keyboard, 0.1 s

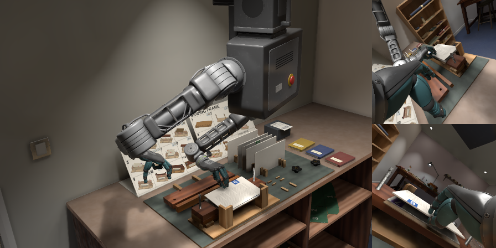R 112 943 1518, 36 81 -46, 50 -59 -64, 7, tips 15 30 125, 23 51 124, 6 53 123, -10 43 56. L -176 859 1469, 1 100 0, -95 1 -31, 86, tips 15 4 124, 24 -97 125, 6 -97 125, -10 -40 66. Base. Camera 1059, -2 39 92, 100 6 0

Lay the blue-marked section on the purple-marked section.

R> f2 w1 x7
